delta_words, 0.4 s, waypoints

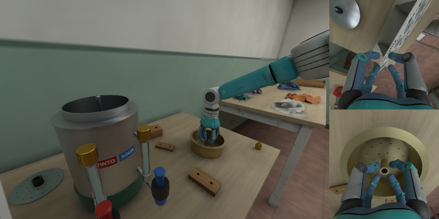R 204 341 499, -1 100 -1, 14 0 -99, 29, tips 0 -20 123, 24 0 123, 0 22 124, -22 0 123. L -443 61 -33, 1 100 0, 91 -1 42, 30, tips 0 22 123, 22 0 123, 0 -22 123, -22 0 123. Base. Camera 393, 0 35 93, 100 0 0

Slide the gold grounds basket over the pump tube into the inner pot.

R left 1 down 9 tipaway 0 close 25t500508500i491500500m500491500r509500500 L right 0 tipaway 0 open 1t500500500i500500500m500500500r500500500 B500500500
